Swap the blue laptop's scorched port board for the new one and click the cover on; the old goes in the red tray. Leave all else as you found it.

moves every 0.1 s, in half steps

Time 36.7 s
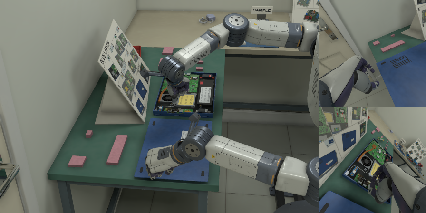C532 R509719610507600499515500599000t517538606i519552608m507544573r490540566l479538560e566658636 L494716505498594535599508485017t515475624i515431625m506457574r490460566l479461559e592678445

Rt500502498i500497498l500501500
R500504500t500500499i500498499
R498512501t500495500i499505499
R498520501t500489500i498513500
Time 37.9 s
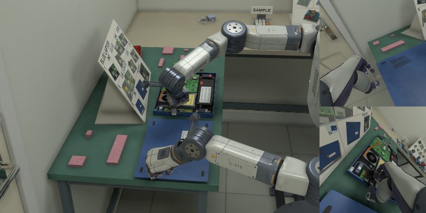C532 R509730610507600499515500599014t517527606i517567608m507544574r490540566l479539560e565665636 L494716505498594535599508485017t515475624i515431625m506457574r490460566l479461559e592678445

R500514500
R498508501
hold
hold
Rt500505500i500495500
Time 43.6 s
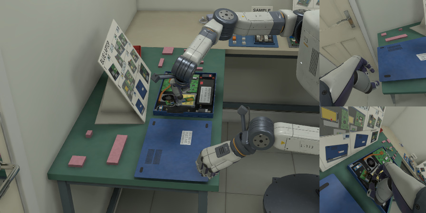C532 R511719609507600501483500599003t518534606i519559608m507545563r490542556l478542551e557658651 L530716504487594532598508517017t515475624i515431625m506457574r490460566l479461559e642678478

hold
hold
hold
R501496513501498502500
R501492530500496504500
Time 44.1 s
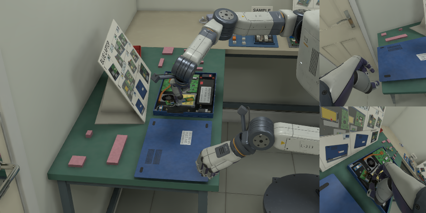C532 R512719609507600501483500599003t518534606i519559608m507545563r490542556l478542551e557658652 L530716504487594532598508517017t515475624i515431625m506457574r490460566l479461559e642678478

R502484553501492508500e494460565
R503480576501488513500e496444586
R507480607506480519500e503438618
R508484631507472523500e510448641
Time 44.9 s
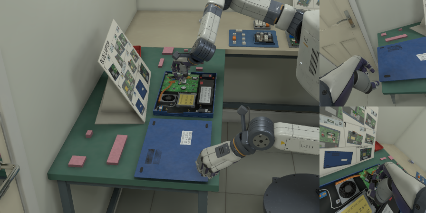C532 R513714650479598507456484588003t518534606i519559608m507545563r490542556l478542551e562642696 L530716504486594533598508517017t515475624i515431625m506457574r490460566l479461559e642678478

R507498633511466515500
R507498633511466511500e575524646
R505500634510468504500e590550651
R505502634512468502500e607570649
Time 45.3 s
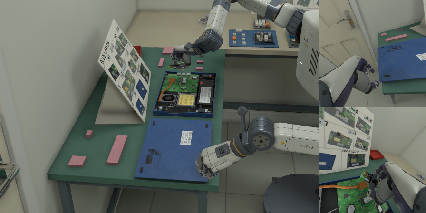C532 R514714676470595507439475575003t518534606i519559608m507545563r490542556l478542551e576646725 L530716504486594533598508517017t515475624i515431625m506457574r490460566l479461559e642678478

R505502632512468502500e619580631
R503500633512468502500e631576615
R495500630512468502500e630562589
R484498623512468502500
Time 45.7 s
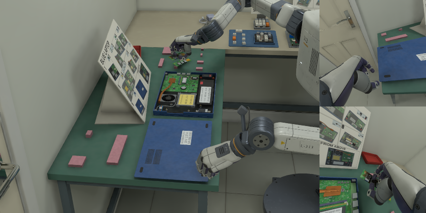C532 R514714701468594508424470558003t518534606i519559608m507545563r490542556l478542551e600660747 L530716504486594532598508517017t515475624i515431625m506457574r490460566l479461559e642678478

R462500607512468504500
R439500592510468504500
R410500576509468505500
R393500566508468508500
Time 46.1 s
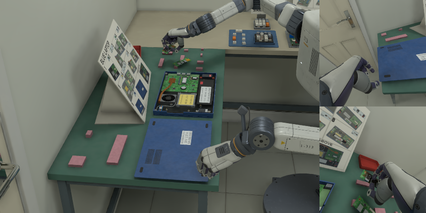C532 R503714720465593507415465538003t518534606i519559608m507545563r490542556l478542551e611665752 L531716504487594532598508517017t515475624i515431625m506457574r490460566l479461559e642678478

R382500555508468508500t499506497r500501500
R379500554508468508500
R386500549506470508500
R397500544506474508500
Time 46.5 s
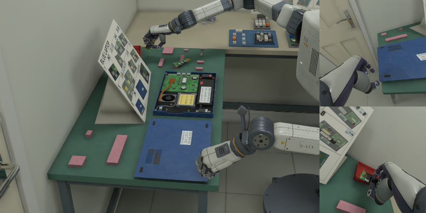C532 R484714730460592504410460520003t518534606i519559608m507545563r490543556l478542551e601663748 L530716504487594532598508517017t515475624i515431625m506457574r490460566l479461559e642678478

R409500537503476507500e429492458
R429500527502482506500e438494460
R446502520502488506500e451500466
R455502516502492504500e460512471
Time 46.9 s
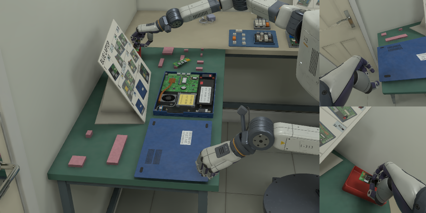C532 R467715737456590500410456505003t517534606i519559608m507545563r490543556l478542551e589661741 L530716504487594532598508517017t515475624i515431625m506457574r490460566l479461559e642678478

R457504516503492503500e463532474
R457506516503492503500e467550477
R459518517503492503500e466564471
R464524517502494504500e467562468
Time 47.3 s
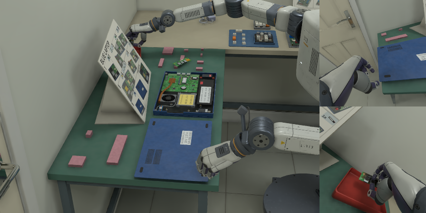C532 R459716740455589499411455500003t517534606i519559608m507545563r490543556l478542551e583669736 L530716504487594532598508517017t515475624i515431625m506457574r490460566l479461559e642678478

R473524513502496504500e471548471
R483516507e481526480
R493508503e491510489
hold
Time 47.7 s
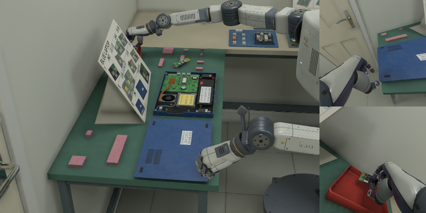C532 R455720742454589499411454498003t517534606i519558608m507545563r490543556l478542551e578676731 L530716504487594532598508517017t515475624i515431625m506457574r490460566l479461559e642678478

hold
hold
R500522500
R500542500
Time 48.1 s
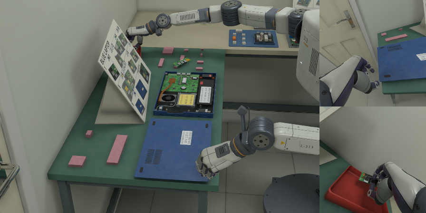C532 R455720742453588499412453498003t517534606i519558608m507545563r490543556l478542551e578677731 L530716504487594532598508517017t515475624i515431625m506457574r490460566l479461559e642678478

R497552499500498500500
R497544499t502507496
R499534498
R500524500t501505498i500494497
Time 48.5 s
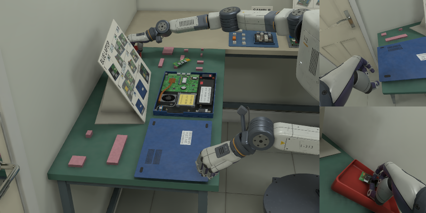C532 R455729742453588498412453497003t518534606i519558608m507545563r490543556l478542551e577683728 L530716504487594532598508517017t515475624i515431625m506457574r490460566l479461559e642678478

R500520500t500502499i500498499
Rt499499500i500501500
R501514502t499496501i500503500
Ri500503500
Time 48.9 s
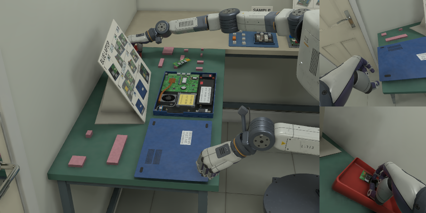C532 R454730741454589499411454497004t517534606i519560608m507545563r490543556l478542551e576684727 L531716504486594533598508517017t515475624i515431625m506457574r490460566l479461559e642678478

Rt500496501
Rt500496500
hold
R504504500501500502500t500495500
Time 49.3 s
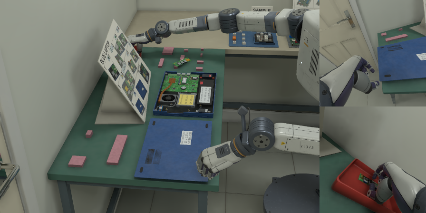C532 R454730741454589499411454497005t517533606i519562608m507545563r490543556l478542551e576683727 L531716504487594533598508517017t515475624i515431625m506457574r490460566l479461559e642678478

R504490500500502500500
R510468498501506497500t499494501
R515442494500512494500
R523434488499514492500t500497500i500505500m500499504r500499502l500499501
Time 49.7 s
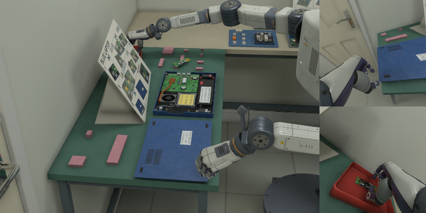C532 R456725741457590501410457501011t517528606i519562608m507545563r490543556l478542551e578676731 L530716504487594532598508517017t515475624i515431625m506457574r490460566l479461559e642678478

R533450486499516492500t500499500i499505500m500498507r500498506l501498505
R542474487497516493500m500499508r500499505l500498504e531430528
R547486487495516493500m500500506r500499503l501498506e536454530
R547486487494518492500m500500505r500500502
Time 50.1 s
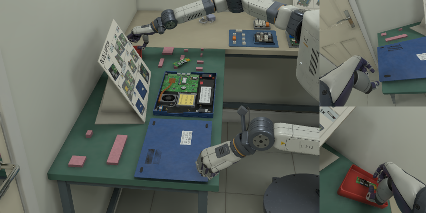C532 R464718738462592504408462512013t517527606i518567608m507543572r490541561l478539557e584662736 L530716504487594532598508517017t515475624i515431625m506457574r490460566l479461559e642678478

R561486479496522491500r500500502l501499504
R585490469494528492500r500500502
R610494461494534492500r500500502
R623498458494540492500r500500502
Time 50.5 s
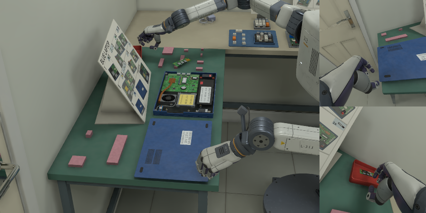C532 R482716733468594507411467531013t517527606i518567608m507543574r490541564l479539559e595661745 L530716504487594532598508517017t515475624i515431625m506457574r490460566l479461559e642678478

R626504455495542493500r500500502
R626510455496542495500
R621516457496538495500r500499501
R610524461498534494500
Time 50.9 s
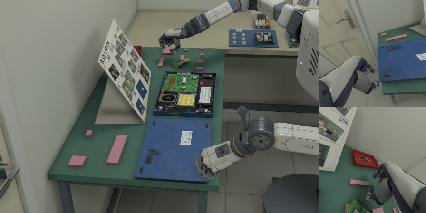C532 R503717725472595512420470552013t517527606i518567608m507543574r490541566l479539560e607665751 L530716504487594533598508517017t515475624i515431625m506457574r490460566l479461559e642678478

R590528467500528494500e510502503
R566536477500522494500e497500499
R547542483500516494500e492498497
R530548490502510495500
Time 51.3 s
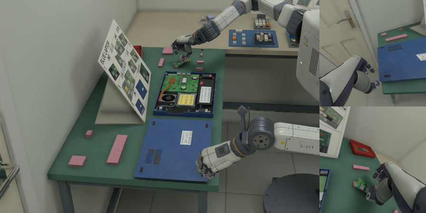C532 R518724720477596516429472564013t517527606i518567608m507543574r490540566l479539560e608665751 L530716504487594532598508517017t515475624i515431625m506457574r490460566l479461559e642678478

R520542492
R511526495501502497500
hold
R500500500
hold
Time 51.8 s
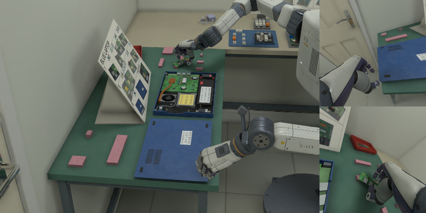C532 R520729719478596517430472565013t517527606i518567608m507543574r490540566l479539560e606666750 L530716504487594532598508517017t515475624i515431625m506457574r490460566l479461559e642678478

hold
R501508502
R501516502497500499500
R501520502
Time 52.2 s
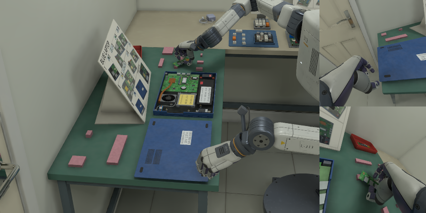C532 R520730719478596516429473565013t517527606i518567608m507543574r490540566l479539560e606666750 L530716504487594532598508517017t515475624i515431625m506457574r490460566l479461559e642678478

R498516501
R498510501
hold
hold
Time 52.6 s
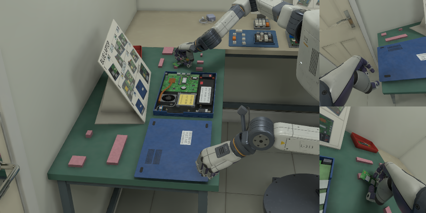C532 R520732720478596516429473566013t517527606i518567608m507543574r490540566l479539560e606666750 L530716504487594532598508517017t515475624i515431625m506457574r490460566l479461559e642678478

Rt501503500i500496500
Rt501505500i500495500
Ri500495500
Rt500503500i501495500
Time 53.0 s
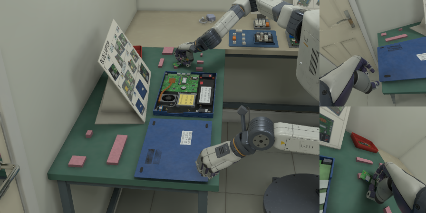C532 R520732720478596516429473566007t518531606i518562608m507543574r490540566l479539560e606666750 L530716504487594532598508517017t515475624i515431625m506457574r490460566l479461559e642678478

Rt500502500i501495500
Rt500502500i501495500
Rt500499500i500499500
Rt500500499i500498499m500500499r500500499l500501499
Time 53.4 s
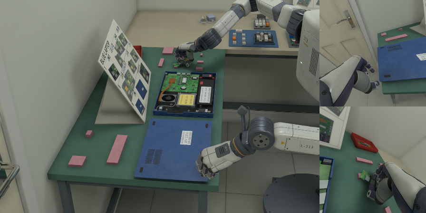C532 R520732720478596516429473566004t518532607i519559609m507543574r490540566l479539560e606666750 L530716504487594532598508517017t515475624i515431625m506457574r490460566l479461559e642678478

Rm500500498r500500498l500501498
R500496500t500503499i500497499m500500497r500500497
R500488500l501500498
R500480500t500502499m500500498r500501498
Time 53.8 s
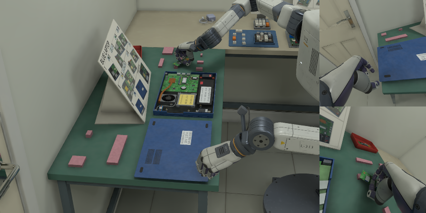C532 R520731720478596516429473565004t517532607i518558608m507543571r490540563l479539557e606666750 L530716504487594532598508517017t515475624i515431625m506457574r490460566l479461559e642678478

R500478500m500501498l500500498
R498472501r500501499
R498464501
R500458500
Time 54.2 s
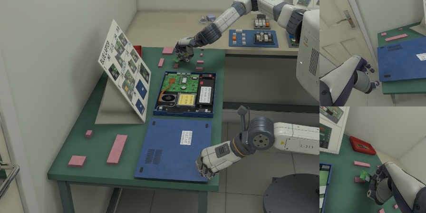C532 R520726720478596516429473566004t518532607i518559608m507544569r490541562l478540556e607666751 L530716504487594532598508517017t515475624i515431625m506457574r490460566l479461559e642678478

R500456500
R500468500
hold
hold
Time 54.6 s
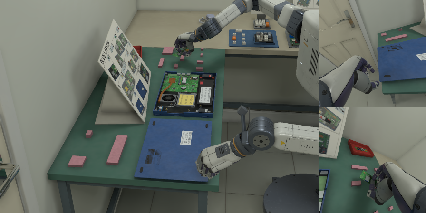C532 R520720720478596516429473566004t518532607i518559608m507544569r490541562l478540556e609665751 L530716504487594532598508517017t515475624i515431625m506457574r490460566l479461559e642678478

R500500500
hold
B500502498
B503511489
B508524475
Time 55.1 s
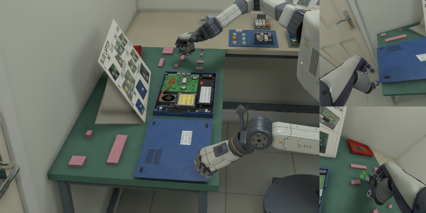C532 R522720720479596516431473567004t518532607i518559608m507544569r490541562l478540556e610665751 L528715505487594532598508515017t515475624i515431625m506457574r490460566l479461559e641678477

B512539461
B514550451
B515558444
B513560441
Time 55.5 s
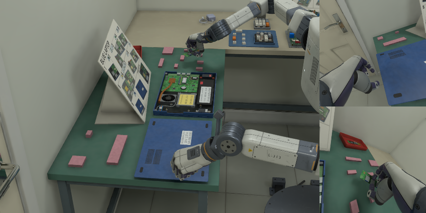C532 R535720718481596519441473576004t518532607i518559608m507544569r490541562l478540556e625665737 L510716503492594534600508500017t515475624i515431625m506457574r490460566l479461559e619678461

B510558442
B506551449
B503542459
B501529472
